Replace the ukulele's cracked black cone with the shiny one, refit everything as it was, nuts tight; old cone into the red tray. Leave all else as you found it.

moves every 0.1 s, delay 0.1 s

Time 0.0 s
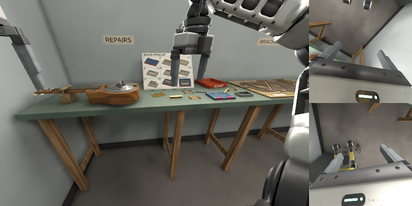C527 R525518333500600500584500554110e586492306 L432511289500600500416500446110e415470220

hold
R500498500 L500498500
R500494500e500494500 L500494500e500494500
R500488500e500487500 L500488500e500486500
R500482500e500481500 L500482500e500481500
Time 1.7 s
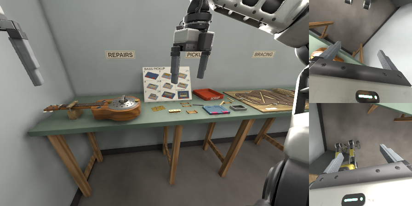C527 R525516333500600500584500554110e585492305 L432509289500600500416500446110e416471220

R500480500e500480500 L500480500e499480500
R500480500e500480500 L500481500e500480500
R500484500e501482500 L500484500e499480499
R500490500e502486501 L500490500e498484499
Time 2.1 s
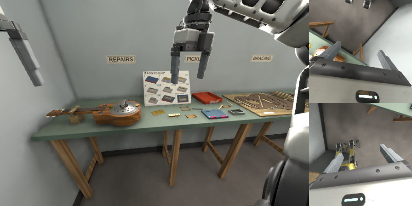C527 R525517333500600500584500554110e585492305 L432509289500600500416500446110e416471220

L500496500
hold
hold
hold
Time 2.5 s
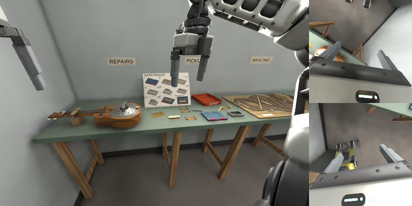C527 R525518333500600500584500554110e586492306 L432511289500600500416500446110e415470220

L500499500
R500499500
B504500494
B511500483
B520500471
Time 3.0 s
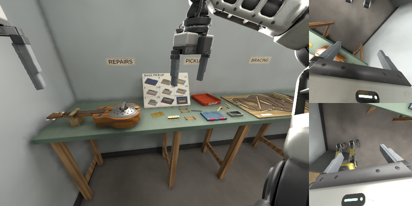C526 R525518333500600500584500554110e585492306 L432511289500600500416500446110e416470219

B527499460
R501500501 L500500502 B533498450
B539498442
B544498435
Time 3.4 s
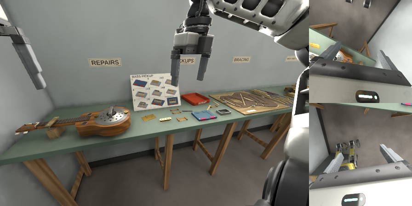C527 R526518333500600500584500554110e585492306 L432511289500600500416500446110e417470216

B547497429
B549496426
B550496424
B550496425
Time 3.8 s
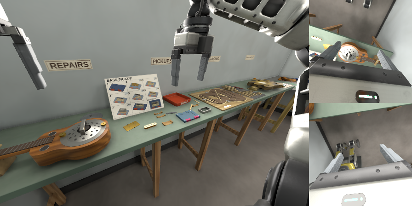C527 R526518333500600500584500554110e585492306 L432511289500600500416500446110e417470215

B549497427
B546497431
B541497437
B536498445
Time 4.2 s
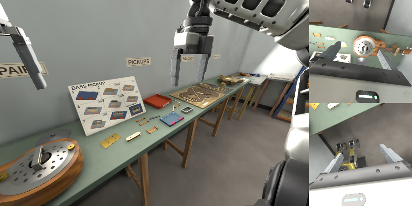C527 R526518333500600500584500554110e585492305 L432511289500600500416500446110e417470216

B530499454
B524499464
B517500475
R500500499 B509500487
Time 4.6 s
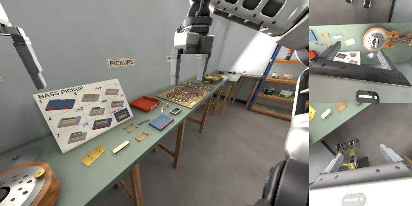C527 R526518333500600500584500554110e586492305 L432511289500600500416500446110e416470218

R499500499 L499500498 B504500501
B509500516
B520501531
R497501503 L498501502 B532501546
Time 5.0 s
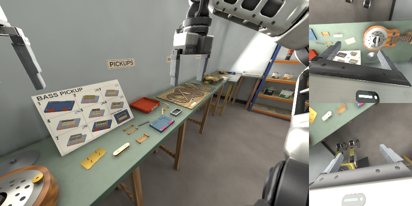C526 R525518333500600501584500554110e587492304 L431511289500600500416500446110e415470221

L497501502 B540502557
R498500501 B544503565
L499500499 B546503568
B545503567
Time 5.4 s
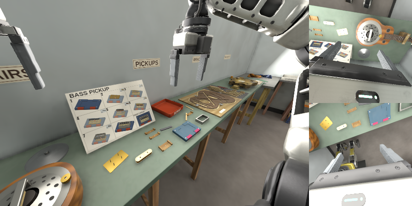C527 R525518333500600500584500554110e589492301 L431511289500600500416500446110e416470220

B541502561
B535502552
B527501540
B516500525
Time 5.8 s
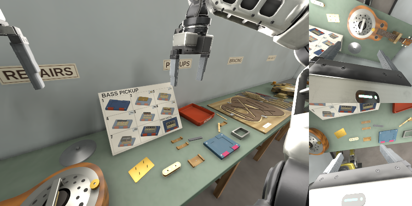C527 R525518333500600500584500554110e588492303 L431511288500600500416500446110e416470219

L502499500
R503499498
hold
hold
